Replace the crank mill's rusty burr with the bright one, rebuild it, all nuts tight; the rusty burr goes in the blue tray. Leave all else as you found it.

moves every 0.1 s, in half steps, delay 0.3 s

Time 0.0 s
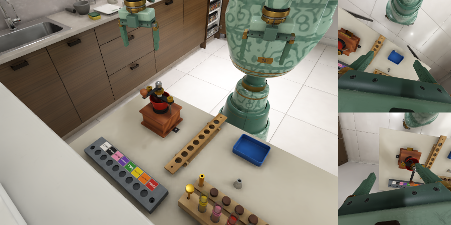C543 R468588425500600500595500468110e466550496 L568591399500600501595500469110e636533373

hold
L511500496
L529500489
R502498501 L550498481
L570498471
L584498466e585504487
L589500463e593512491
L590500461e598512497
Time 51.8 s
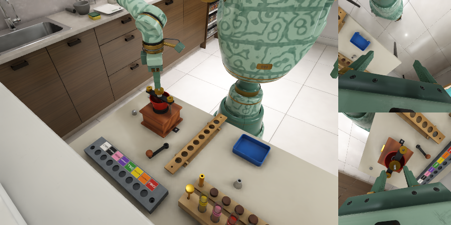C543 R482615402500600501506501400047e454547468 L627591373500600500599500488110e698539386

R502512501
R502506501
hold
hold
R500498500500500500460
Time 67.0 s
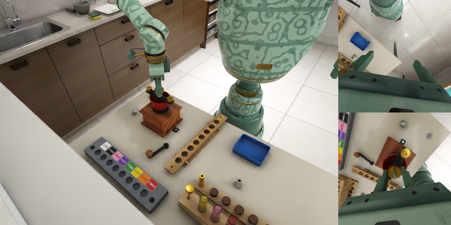C543 R482622402500600500483500599035e454548467 L627591372500600501599500488110e698539386

R500492503500388500500
R500492503500388500500
R500492503498386499500
R500492503498394499500
R500492503500434500500
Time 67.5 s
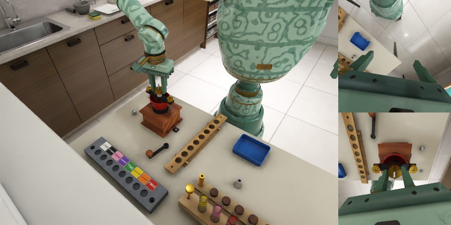C543 R482622402501600500403501526035e454548467 L627591372500600501599500488110e698539386

R500492503500474500500
hold
hold
R500494503500498500512
hold
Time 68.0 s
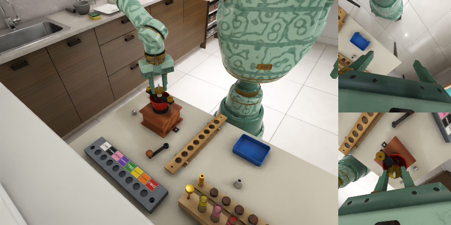C543 R482622402501600500406501466035e454548467 L627591372500600501599500488110e698539386

R500496503500508500500
R500498500500546500500
R500500500500586500500
R500500500500608500500
R500500500500612500500
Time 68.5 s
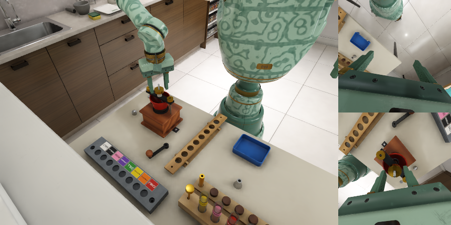C543 R482621402501600500405501467047e454547467 L627591373500600500599500488110e698539386

R500500500500610500500
R500500500500610500500
R499500502501610498500
R500500503501612498500
R502500501502610501500
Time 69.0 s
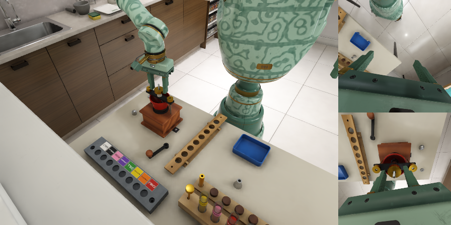C543 R482621402500600499424501565047e454547467 L627591373500600500599500488110e698539386

R500500500502610501500
R500500500500610500500
R500500500500612500500
R499500502500612500500
R499500502500610500500
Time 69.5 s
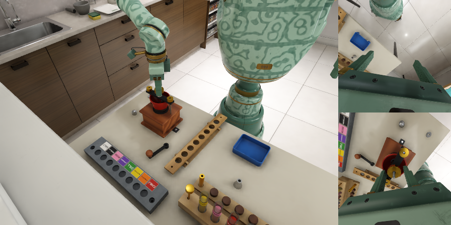C543 R482622402499600499508501600047e454547467 L627591373500600500599500488110e698539386

R502500501500610500500
R502500501501610498500
R500498500501610498500
R500498500500612500500
R502500501500610500500
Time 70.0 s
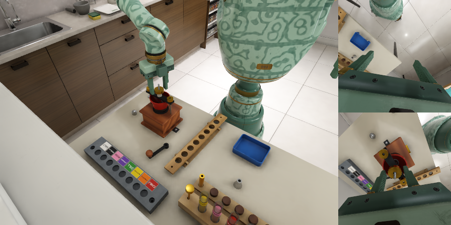C543 R482622402499600500591501542047e454548467 L627591373500600500599500488110e698539386

R502500501500610500500
R500500500500610500500
R500500500500608500500
R502500501501610498500
R502500501501604498460
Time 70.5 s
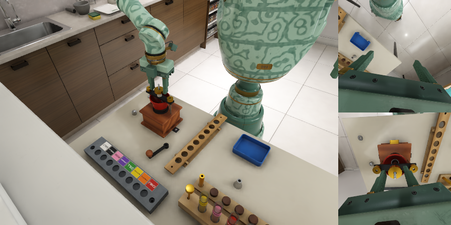C543 R482622402499600501582501443047e454548467 L627591373500600500599500488110e698539386

R502500501500564500460
R499500502500522500462
R500500503
R500500503500492500500
R500498503500454500500
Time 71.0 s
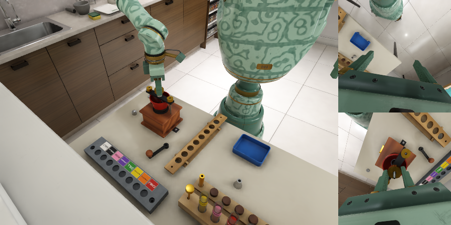C543 R482622402501600501506501400035e454548467 L627591372500600501599500488110e698539386

R499498504500412500500
R499496504499392502500
R499496504499388502500
R500496503500386500500
R500494503500388500500
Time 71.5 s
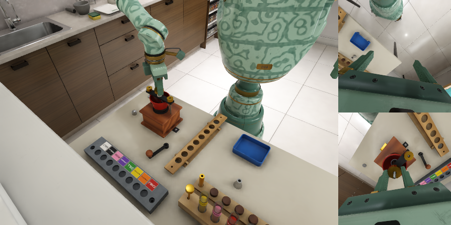C543 R482622402501600501547500412035e454548467 L627591372500600501599500488110e698539386

R500494503500388500500
R499492504499386502500
R499492504499388502500
R500492503502386501500
R500492503502388501500
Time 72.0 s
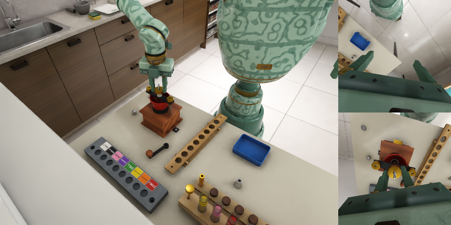C543 R482622402500600500600500496035e454548467 L627591372500600501599500488110e698539386

R500492503499388502500
R500492503499388502500
R500492503499386502500
R500492503499388502500
R500492503499388502500
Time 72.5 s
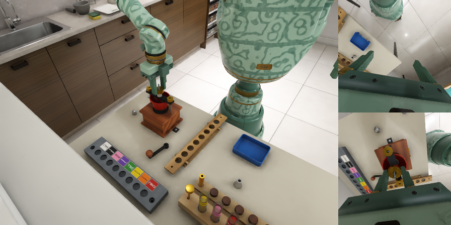C543 R482622402499600500563500578035e454548467 L627591372500600501599500488110e698538386

R500492503498388499500
R500492503498388499500
R500492503497386500500
R500492503497388500500
R500492503499388502500
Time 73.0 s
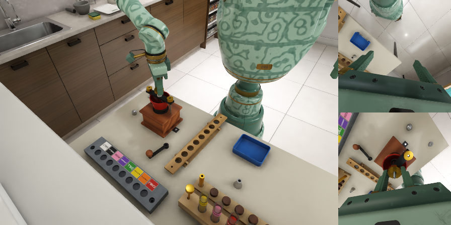C543 R482622402501600500454501589035e454547467 L627591372500600501599500488110e698539386

R500494503500386500500
R500494503500386500500
R500496503500396500500
R500498503500434500500
hold
